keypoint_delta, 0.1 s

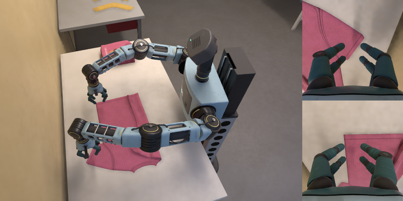R -318 985 793, 0 100 0, 96 0 29, 36, tips 18 -26 131, 19 26 131, -19 26 131, -19 -26 131. L -308 984 456, 0 100 0, -96 0 -28, 35, tips 19 26 131, 19 -26 131, -19 -25 131, -19 26 131. Base. Camera 1057, 0 78 62, 100 0 0

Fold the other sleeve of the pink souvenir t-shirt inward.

R502521501495500499504500501t500501500i500500500m500500500r500500500 L498522499505500502496500500t500500500i500500500m500500500r500500500 B500500500
